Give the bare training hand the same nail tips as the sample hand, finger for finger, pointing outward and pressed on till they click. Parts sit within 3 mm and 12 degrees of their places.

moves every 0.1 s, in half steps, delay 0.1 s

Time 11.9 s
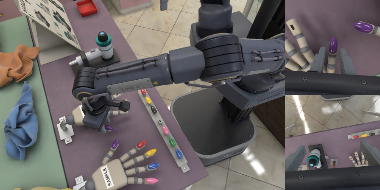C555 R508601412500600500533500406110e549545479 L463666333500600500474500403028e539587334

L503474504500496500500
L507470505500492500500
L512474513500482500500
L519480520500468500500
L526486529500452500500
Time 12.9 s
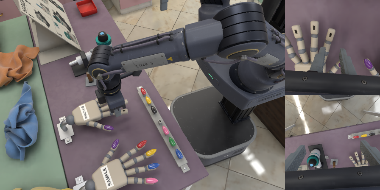C555 R508601412500600500533500406110e549546479 L474659346500600500547500412028e547574338

L545498551502414500500
L547498550502412500500
L547498550500412500500
L547498550500412500500
L543506549500418500500
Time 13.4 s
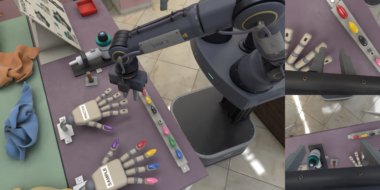C555 R508601412500600500533500406110e549546479 L486659359500600500596500472028e553563348

L540518545500422500500
L535530540500432500500
L530540532500444500500
L523544523500460500500
L514542514502474500500e483510508
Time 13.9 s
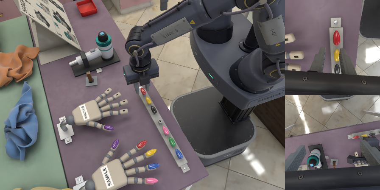C555 R508601412500600500533500406110e549546479 L495668370500600499593500536028e555559359

L507534507500486500500e484512500
L504524501e486510500
L504514501e492506501
Le496502501
L502500500
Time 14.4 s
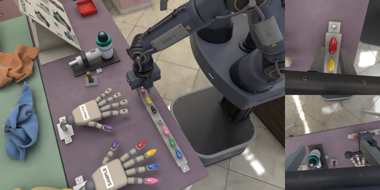C555 R508601412500600500533500406110e549545479 L496674371500600499591500542028e552561359

hold
hold
L500500500500500500472
hold
hold
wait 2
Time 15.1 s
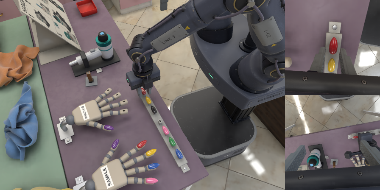C555 R508601412500600500533500406110e549545479 L496674371500600499591500542025e551561359

hold
hold
hold
L502486502
L502472500
L500458498500506502500
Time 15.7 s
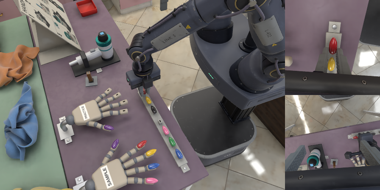C555 R508601412500600500533500406110e549545479 L496671371500600499591500542015e553560359

L495450495502516502500
L489450489500534500500
L484458482500550498500
L477468477500564498500
L470480474500576500500
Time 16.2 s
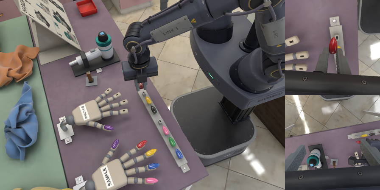C555 R508601412500600500533500406110e549545479 L492660368500600500600500507015e557558354

L468490470500586500500
L468496470500586500500
L468498470500586500500
L468500470500588502500
L468500470500586502500
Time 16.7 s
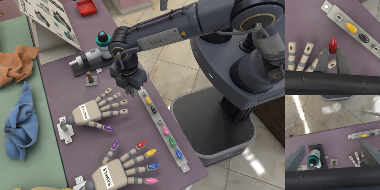C555 R508601412500600500533500406110e549545479 L483659359500600500574500432015e552565345

L470502472498580500500
L472504473498572500500
L479506479500560500500
L488506487500540500500e489522481
L493506493500524502500
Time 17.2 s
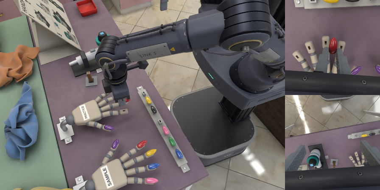C555 R508601412500600500533500406110e549545479 L477660353500600500526500403015e548570341

L497504496500512500500
L500500500500504500500
hold
hold
L505504489500502500500
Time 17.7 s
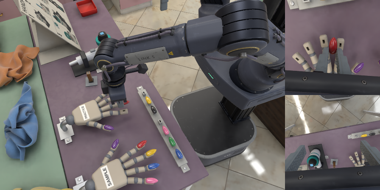C555 R508601412500600500533500406110e549545479 L476661353500600500518500402015e547572339

L507510479
L507512479500502500500
L504512485
L503510494
L502508498
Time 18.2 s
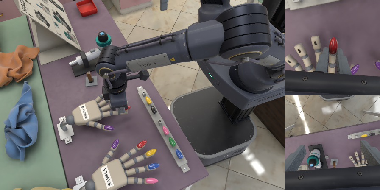C555 R508601412500600500533500406110e549545479 L477664349500600500517500401015e548574337

L502506500
L502506500
L502506500
L502506500
L502508500
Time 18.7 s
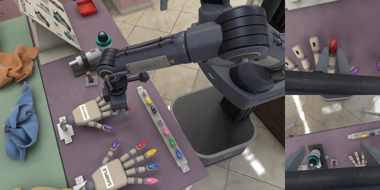C555 R508601412500600500533500406110e549545479 L477665349500600500517500401015e547574337

L502510500
L502514500
L502516500
L502518500
L502520500
hold
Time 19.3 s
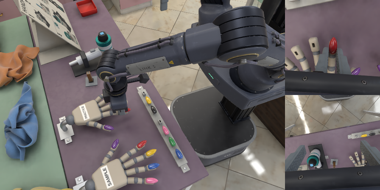C555 R508601412500600500533500406110e549545479 L476666348500600500517500401015e547575337

L502512500
L502508500
L502502500
L502500500
hold
hold
L502500500500500500513
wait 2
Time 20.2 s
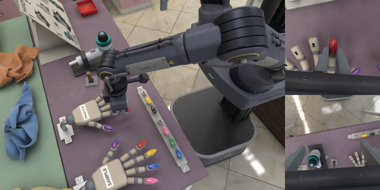C555 R508601412500600500533500406110e549545479 L476666348500600500517500401015e547575337

hold
hold
hold
L502492502
L502482502
